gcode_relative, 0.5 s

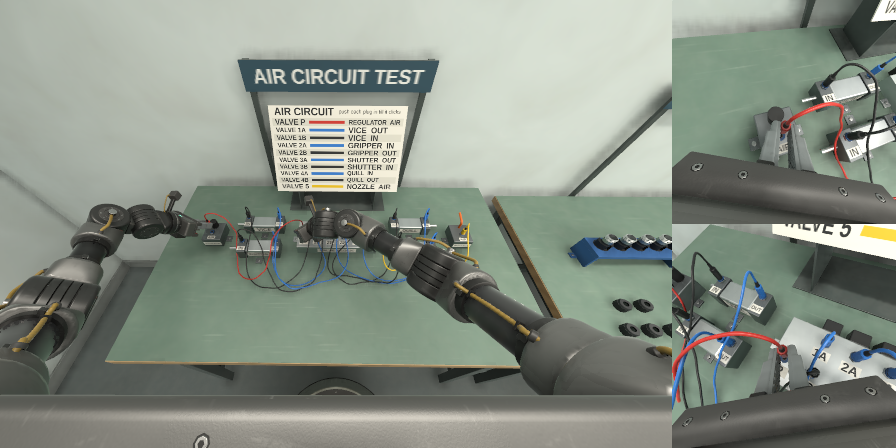R 641 110 92, 50 40 -76, 63 -77 1, 12. L 659 459 99, 56 -31 -77, -48 -88 0, 12. Base. Head 0 52. Camera 125 1 775, 62 0 -78, 0 -100 0

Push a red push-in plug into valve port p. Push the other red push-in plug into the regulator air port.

T1 G91 G1 X-5.3 Y2.9 Z-11.7 A0.0 B0.0 C0.0 S0.0
T2 G91 G1 X-5.0 Y2.9 Z-12.8 A0.0 B0.0 C0.0 S0.5
